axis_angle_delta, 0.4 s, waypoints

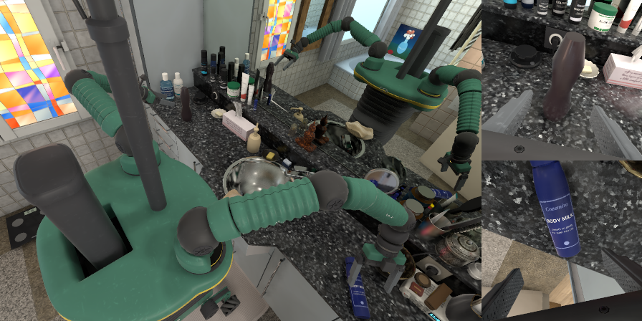R 473 -561 940, -31 -28 -91, 69 -73 -1, 110. L 403 697 981, 84 0 -54, 0 -100 0, 81. Base. Camera -69 -439 1743, 49 50 -72, 77 -63 9

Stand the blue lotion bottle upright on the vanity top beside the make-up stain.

right position: 0.3 -1.2 -1.1; rotation: -0.62 -0.73 0.30 0.6
left position: 0.0 0.0 0.0; rotation: 0.05 -1.00 -0.01 0.4
base: 0.0 0.0 0.0
